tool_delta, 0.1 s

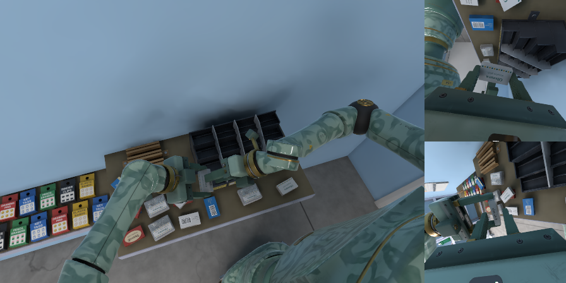R 23 686 266, -72 69 -1, 67 71 21, 32. L -5 704 263, 67 71 23, -16 -16 97, 63. Base. Camera 869, 2 87 48, 100 -3 0

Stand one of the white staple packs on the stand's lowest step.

R499500519500500500500 L500500500500500500498 B500500500
